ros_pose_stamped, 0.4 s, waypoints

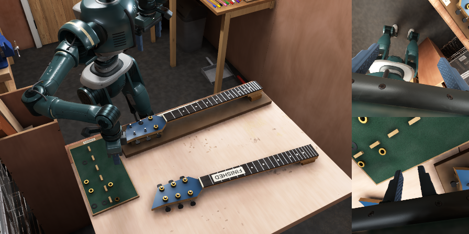R 443 -476 1053, -1 1 -100, -72 70 1, 29. L 284 -52 1245, 0 0 -100, 0 -100 0, 110. Base. Camera 1033 -986 2036, -38 58 -72, 83 56 0
right_pose: {position: {x: 0.4427, y: -0.4759, z: 1.0530}, orientation: {x: 0.389, y: -0.921, z: -0.005, w: 0.001}}
right_gripper: {position: 0.0287}
left_pose: {position: {x: 0.2843, y: -0.0518, z: 1.2446}, orientation: {x: 1.000, y: 0.001, z: 0.000, w: 0.001}}
left_gripper: {position: 0.1100}
base: {forward: 0.0000, left: 0.0000, turn_left: 0.000}

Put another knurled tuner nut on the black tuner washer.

right_pose: {position: {x: 0.4590, y: -0.5351, z: 1.0272}, orientation: {x: 0.539, y: -0.842, z: -0.001, w: 0.001}}
base: {forward: 0.0002, left: 0.0001, turn_left: 0.000}
